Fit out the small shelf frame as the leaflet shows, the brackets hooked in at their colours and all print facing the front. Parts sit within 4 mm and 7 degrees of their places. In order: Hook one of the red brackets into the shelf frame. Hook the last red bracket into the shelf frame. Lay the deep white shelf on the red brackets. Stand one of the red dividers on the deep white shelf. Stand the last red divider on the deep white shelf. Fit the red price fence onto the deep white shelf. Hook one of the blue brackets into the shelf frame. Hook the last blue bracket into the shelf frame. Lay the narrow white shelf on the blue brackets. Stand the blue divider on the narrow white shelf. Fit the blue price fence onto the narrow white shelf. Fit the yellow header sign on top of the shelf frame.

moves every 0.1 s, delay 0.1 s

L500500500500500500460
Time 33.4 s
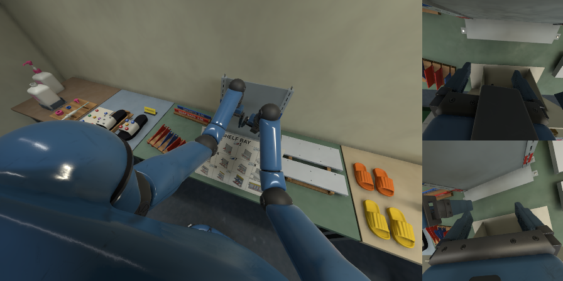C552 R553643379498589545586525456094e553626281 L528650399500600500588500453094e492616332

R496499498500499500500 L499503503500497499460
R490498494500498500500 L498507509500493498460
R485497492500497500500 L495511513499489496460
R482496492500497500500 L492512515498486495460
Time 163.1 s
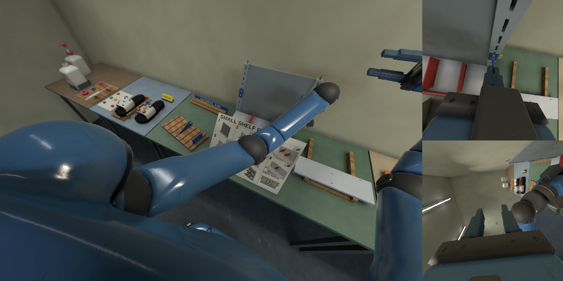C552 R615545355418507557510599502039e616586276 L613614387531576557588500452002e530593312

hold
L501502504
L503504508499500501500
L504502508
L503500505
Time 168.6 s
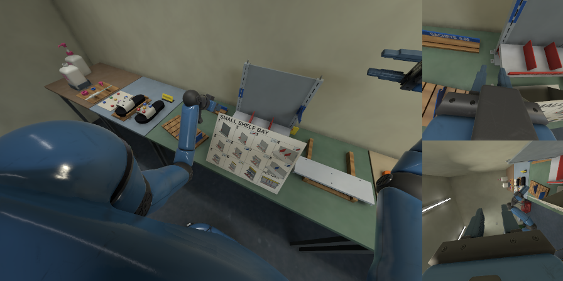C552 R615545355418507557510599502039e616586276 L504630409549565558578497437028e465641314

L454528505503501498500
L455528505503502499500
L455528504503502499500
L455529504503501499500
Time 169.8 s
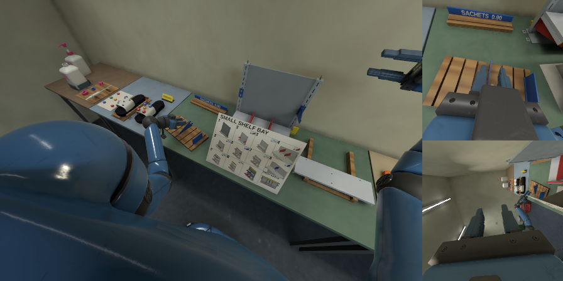C552 R615545355418507557510599502039e616586276 L453662414557555561573500432028e444646304

hold
hold
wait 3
L504509503
L508517507
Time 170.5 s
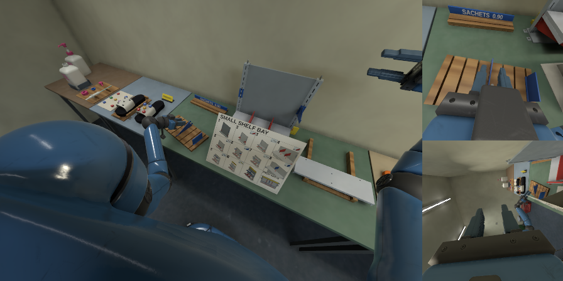C552 R615545355418507557510599502039e616586276 L453662414557555561573500432028e444646304

L509521509
L508522509
L508522509
L508520508500500500500
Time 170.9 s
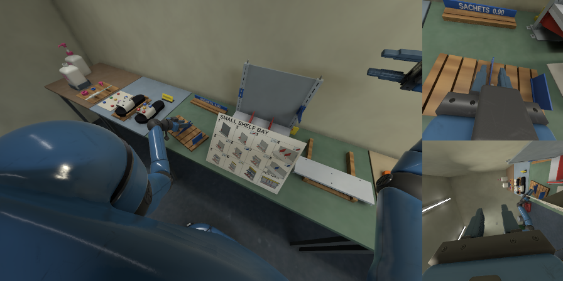C552 R615545355418507557510599502039e616586276 L456671418557555561573500432028e445645305

L506516506
L504512504
L502506502
hold
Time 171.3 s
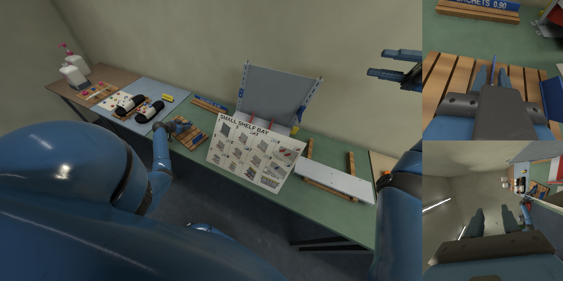C552 R615545355418507557510599502039e616586276 L459678421557555561573499432028e446644308

hold
L500499500500500500472
hold
hold
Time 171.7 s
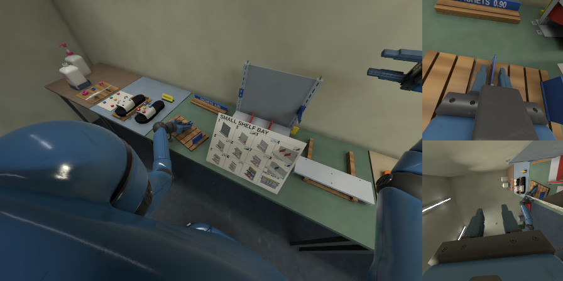C552 R615545355418507557510599502039e616586276 L459678421557555561573499432027e446644308

hold
hold
hold
hold
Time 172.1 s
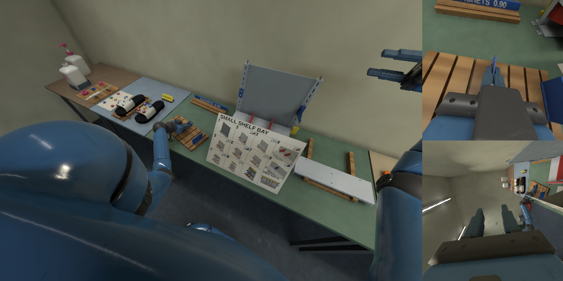C552 R615545355418507557510599502039e616586276 L459678421557555561573499432006e446644308

hold
L499489499
L500478499
L506470500498500501500
L514466502497499501500
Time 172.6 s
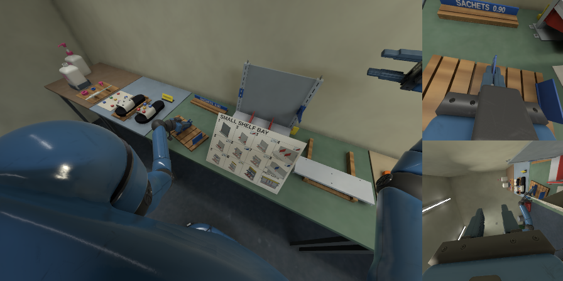C552 R615545355418507557510599502039e616586276 L459673421557555561573499432006e446644308

L525465504497498502500
L536467504496497503500
L541469504495497504500
L542471505495497504500
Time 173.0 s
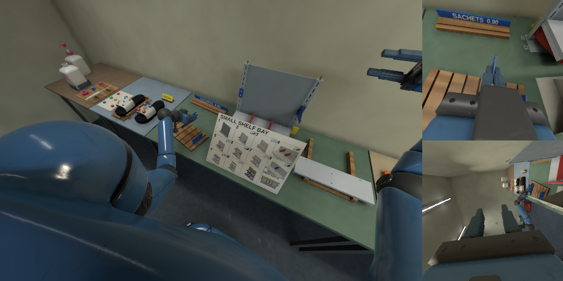C552 R615545355418507557510599502039e616586276 L472658423552561560576498435006e450643310

L542471505495497504500
L543473504494497504500
L543473504494496503500
L543473504495496503500
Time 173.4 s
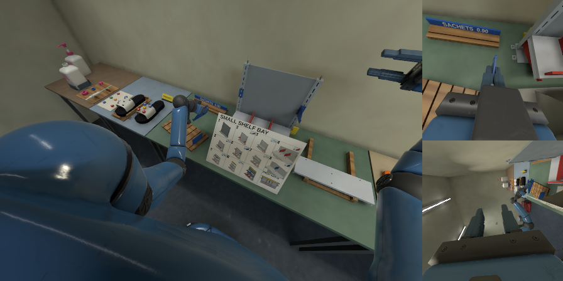C552 R615545355418507557510599502039e616586276 L491646425546569556579498439006e459639318

L543474503495496504500
L544474503495496504500
L544474502495496504500
L544474502495496504500
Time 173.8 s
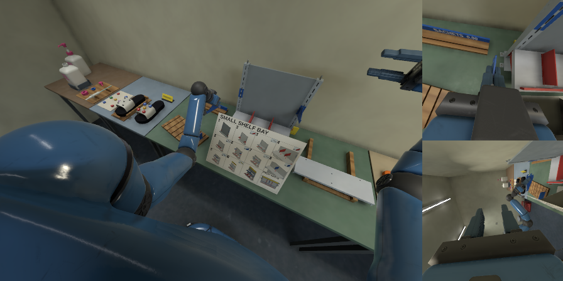C552 R615545355418507557510599502039e616586276 L510634427538576554583498445006e470631326

L544475501495496504500
L543476501495496504500
L539479500496497504500
L533482499497497503500
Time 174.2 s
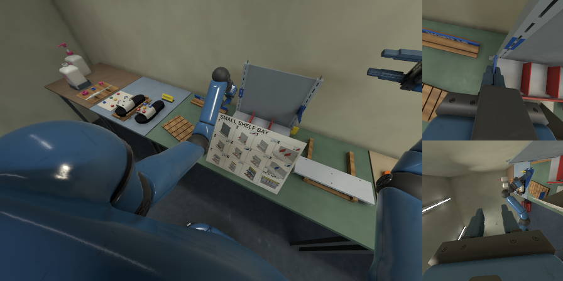C552 R615545355418507557510599502039e616586276 L529624427530582550587499450006e484618334

L522488499497498502500
L513492499498499501500
L506496500
hold
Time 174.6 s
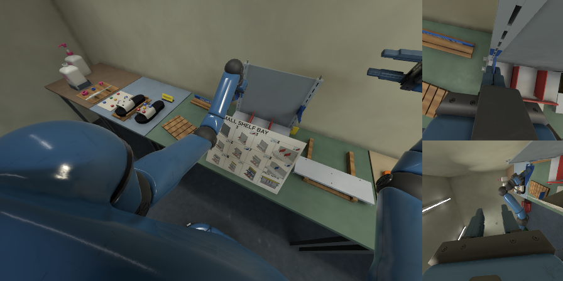C552 R615545355418507557510599502039e616586276 L538619427526584547588500452006e492609337

hold
L499499499
hold
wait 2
L502502504500499500500
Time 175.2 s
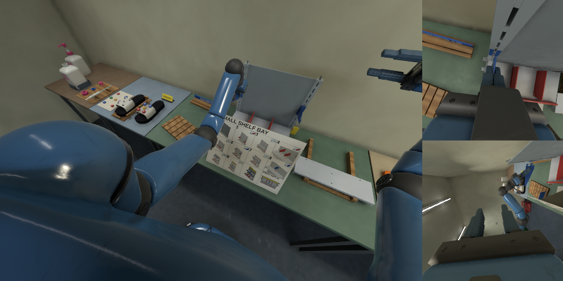C552 R615545355418507557510599502039e616586276 L538619427526584547588500452006e492609337

L503504508
L504503508501499500500
L503500507
L502499504
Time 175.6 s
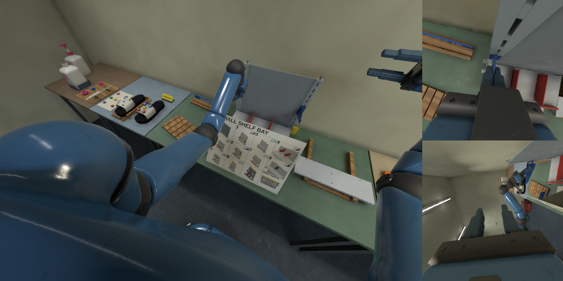C552 R615545355418507557510599502039e616586276 L539621430525584548588500453006e493607338

hold
hold
L501499502
L502500504
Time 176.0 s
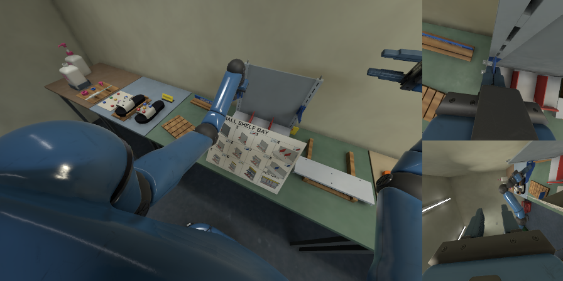C552 R615545355418507557510599502039e616586276 L540621431525584548589500453006e493606338

L503499504
L502500504
L501502502
L500505500
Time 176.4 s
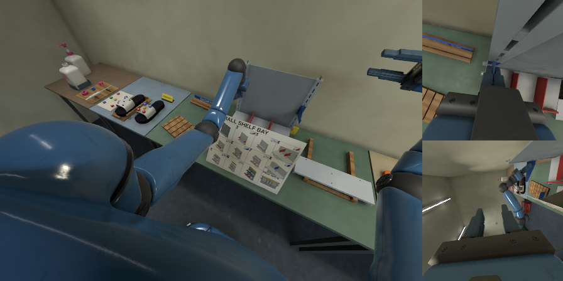C552 R615545355418507557510599502039e616586276 L541621433525584548588500453006e493604339

L500507500
L500506500
L500503500
hold
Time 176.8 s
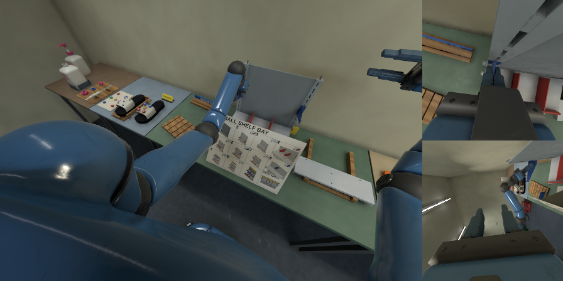C552 R615545355418507557510599502039e616586276 L541623433525584548589500453006e493605339

hold
hold
L500501500499500500513
hold
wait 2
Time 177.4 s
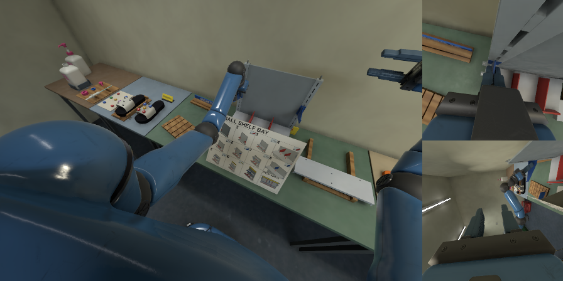C552 R615545355418507557510599502039e616586276 L541623433526584548589500454006e493605339

hold
hold
hold
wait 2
R503510497498504499500 L498491497
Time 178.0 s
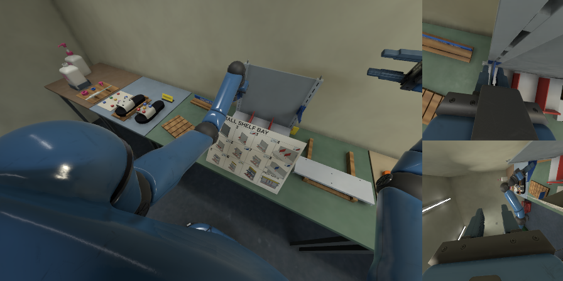C552 R615545355418507557510599502039e616586276 L541624433525584548589500454019e493605339

R506523493497508499500 L497482495
R510534488496512500500 L496477493
R512542485494515500500 L496475493
R513546484493516499500 L497480494
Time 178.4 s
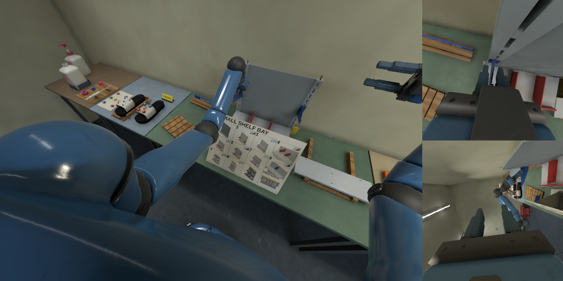C552 R618554352425510565511599496039e615597272 L540617431526584548589500454019e493604339

R513547484493516499500 L498487496
R513547484493516499500 L499494499
R512547483493516499500
R513547483494516499500
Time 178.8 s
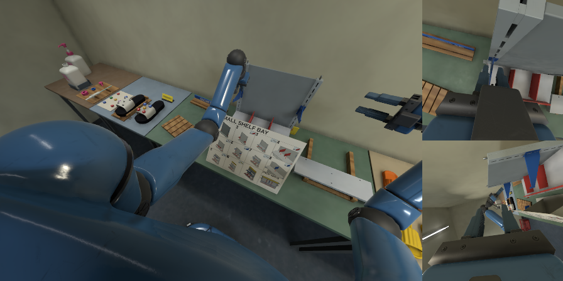C552 R624575345443519580509598483039e610617261 L539611430526584548589500454019e493603340

R513547483494516499500
R512547482493516499500
R512546481493516500500
R512546481493517500500
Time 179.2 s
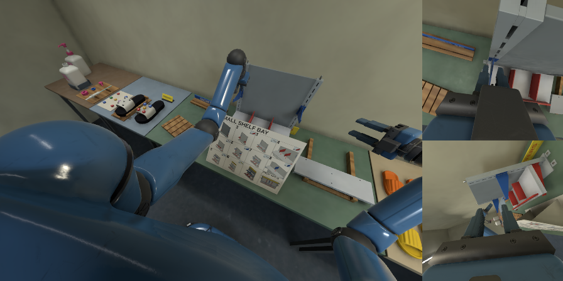C552 R629596338465528589505596472039e601632250 L539611430525584548589500454019e493603340

R513546481493517499500
R512546481494516499500
R512546481494516499500
R512547480493516499500
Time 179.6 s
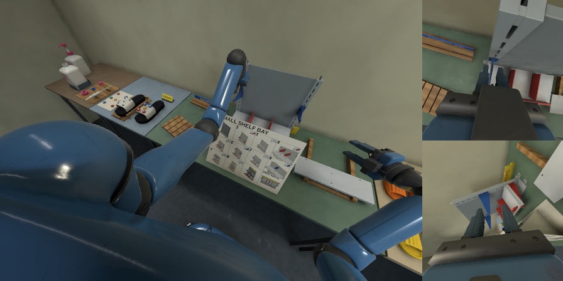C552 R636619328491538592496592462039e586645237 L539611430525584548589500454019e494603340

R512546479493517499500
R512546479493517500500
R512546479493516500500
R512546478493516499500
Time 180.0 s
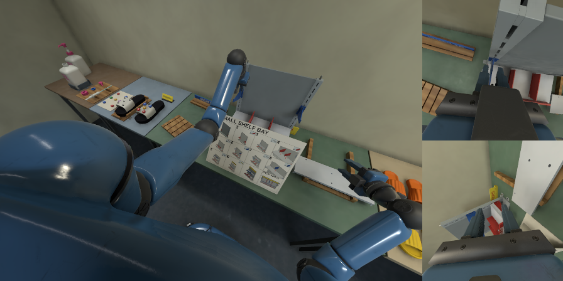C552 R640637320512546588487588455039e576650231 L539611430525584548589500454019e494603340

R511544478493516499500
R509539480494515499500
R508533483495512499500
R505523488497508500500
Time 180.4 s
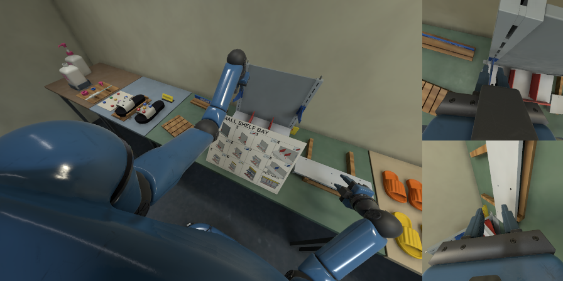C552 R645656311532554578477584451039e565654224 L539611430525584548589500454019e494603340

R503514493498505500500
R502506497
R500502499499501500500
R500500500
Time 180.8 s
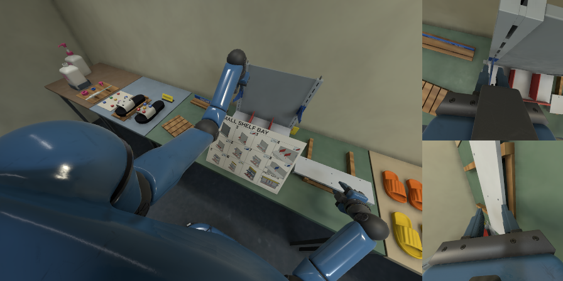C552 R647663307539557573473582450039e562654222 L539611430525584548589500454019e494603340

hold
R500499500
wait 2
R502508505
R505517510501500500500
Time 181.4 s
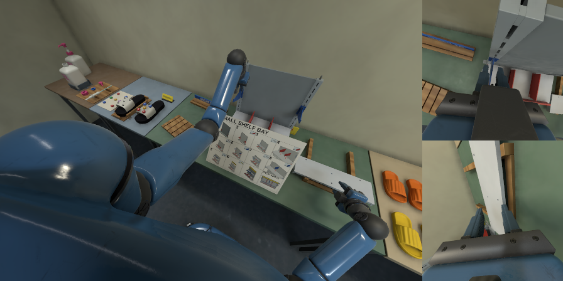C552 R647663308539557572473582450039e562654222 L539611430525584548589500454019e494603340

R507522513
R508521514
R509513516
R509505517
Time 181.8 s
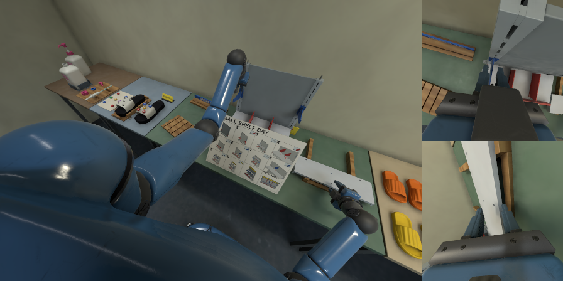C552 R650672313539557573473582450039e564654224 L539611430525584548589500454019e494603340

R508501515500501499500
R506500511
R502503505
R499506499
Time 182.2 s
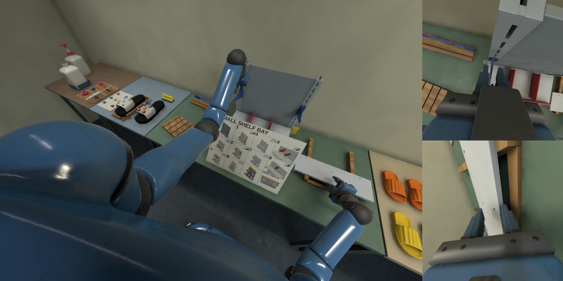C552 R653673319540556572473583450040e568653228 L539611430525584548589500454019e494603340

R501509501
R504508506
R505507509
R504505508501500500500
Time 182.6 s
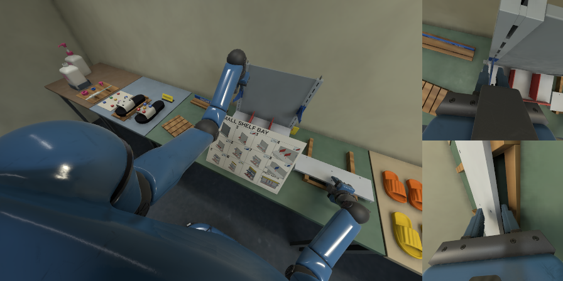C552 R654677320540556572473583451039e569653228 L539611430525584548589500454019e494603340

R502498505503500499500
R501492502506500497500
R501489500508500495500
R500488499509500495500
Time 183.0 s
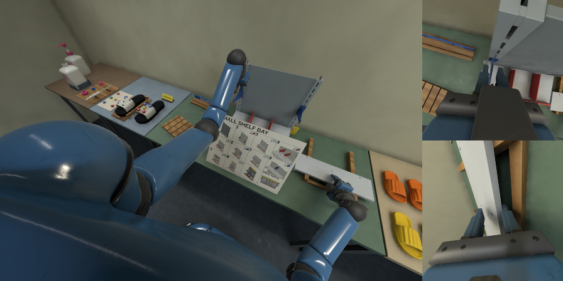C552 R655677323541552575475585454040e569652229 L539611430525584548589500454019e493603340

R500490500508500496500
R500494500505500497500
hold
hold
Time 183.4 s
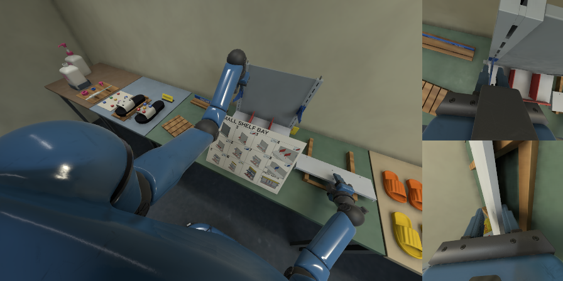C552 R655673323544541580480591464040e567653227 L539611430525584548589500454019e494603340

R500499500500500500460
hold
hold
hold
hold
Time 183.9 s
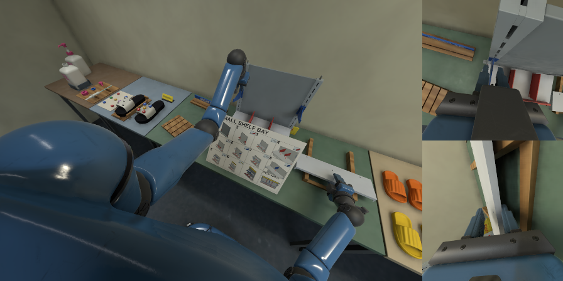C552 R656673323544541580481591464031e567653227 L539611430525584548589500454019e494603340

hold
hold
hold
hold
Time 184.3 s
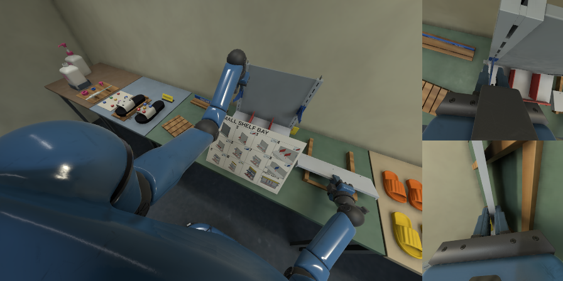C552 R656672323544539581481592465014e567653227 L539611430525584548589500454019e494603340

R499493499 L499498495497501497522
R498482499498499502500 L497496490494502493500
R498474500 L495493486491503489500
R498468500498498502500 L493492482489503487500
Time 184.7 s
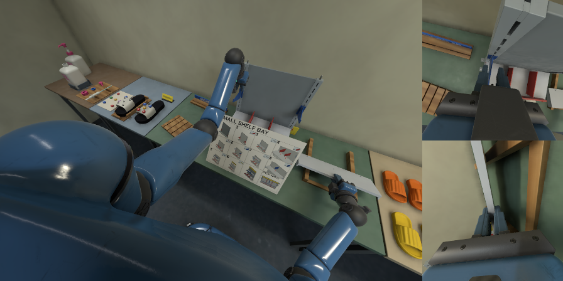C552 R655668323544539581481592466012e567653227 L538611428530584544588493452029e492603340

R498455505501495503500 L493491479488503486500
R496450508503491505500 L494491479487504486500
R494446510505488505500 L494490479487504486500
R492446511507487505500 L494490479487504486500
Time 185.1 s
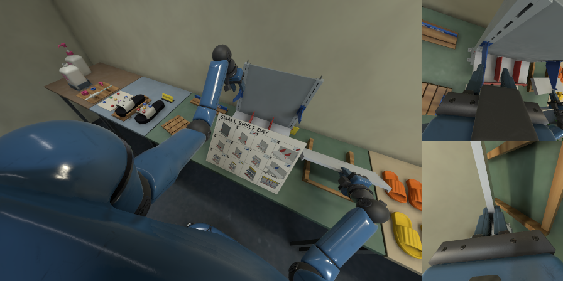C552 R654651325535542584479591464012e573651230 L536607419549583527581468452041e485605342

R489447512508486505500 L494491479487504486500
R485449513507485505500 L494490479487504486500
R476455513507484504500 L494490478487503486500
R469462512507483503500 L493490478487503486500
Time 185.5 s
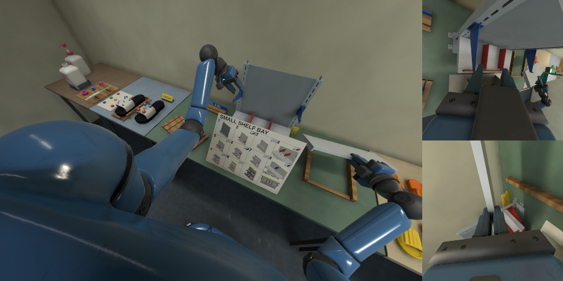C552 R649628330512535593479592468012e584646237 L533603410567574509569443456041e477608343

R463469511506483502500 L493490479487504486500
R459473511506483502500 L493490479488504486500
R456475510506483501500 L493490479488504486500
R456477509505483501500 L493489479487504486500
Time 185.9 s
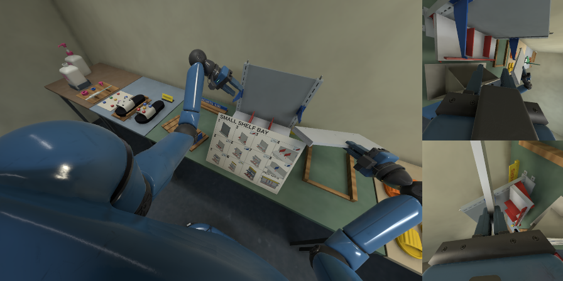C552 R634614335486527595483594471012e588643241 L531599401581558493553422466041e471612342

R456478510505483501500 L493488479487504486500
R456478510506483501500 L492489480487504486500
R455480510506483501500 L492489480487504486500
R455481510505482501500 L492489479488503486500
